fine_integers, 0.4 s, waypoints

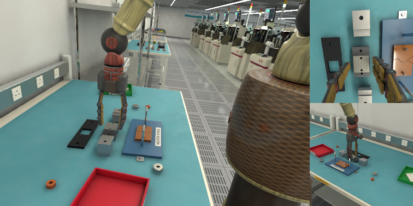R 590 224 905, 1 0 -100, -93 -37 -1, 61. Camera 228 767 1257, 33 -86 -38, -91 -39 11
59047,22418,90473,-25937,17637,-95,6051

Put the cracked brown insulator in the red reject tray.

53349,20126,92437,-25946,17643,-94,7052
